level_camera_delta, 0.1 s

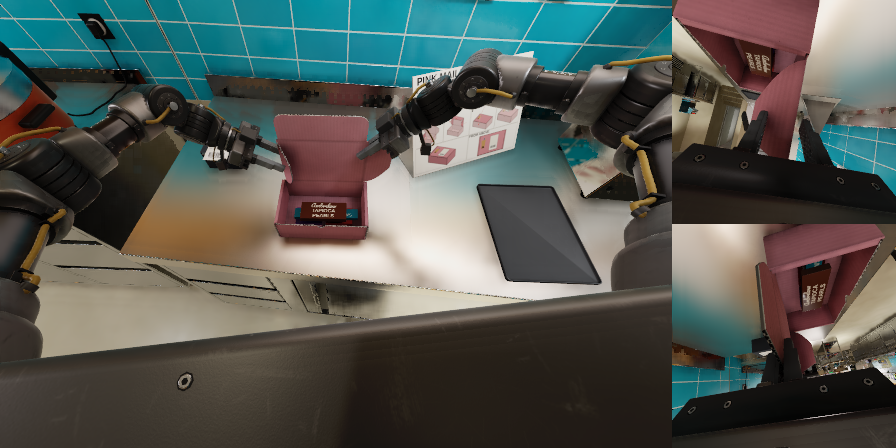R 68 461 482, -71 71 2, -4 -1 -100, 3. L -145 481 477, 86 50 -4, 4 0 100, 45. Base. Camera 653, 0 86 50, 100 0 0

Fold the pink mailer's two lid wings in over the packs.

R500504501500500500497 L525500510500500500501 B500500500
